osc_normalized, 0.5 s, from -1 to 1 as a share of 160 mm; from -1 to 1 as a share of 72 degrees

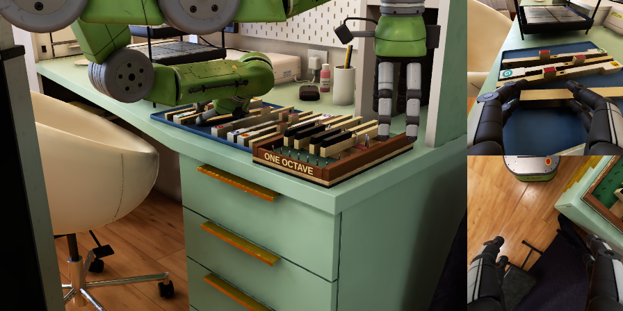R 553 94 176, 0 0 -100, 0 100 0, 126, tips 18 -74 147, 18 74 147, -18 74 147, -18 -74 147. L 165 584 31, -51 66 -55, 79 61 0, 59, tips 18 40 147, 18 -35 147, -18 -50 147, -18 50 147. Base. Camera 472 -701 407, -19 92 -35, 98 19 -3

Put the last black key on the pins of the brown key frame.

[0.000, 0.000, 0.000, 0.000, 0.000, 0.000, -1.00, 0.000, 0.000, 0.000, 0.000, 0.000, 0.000, 0.000, 0.000, 0.000, 0.000, 0.000, 0.000, -0.005, 0.005, 0.078, -0.034, -0.026, 0.006, -0.23, 0.000, 0.058, 0.000, 0.000, -0.098, 0.004, 0.000, -0.091, 0.006, 0.000, 0.090, 0.005, 0.000, 0.000, 0.000]
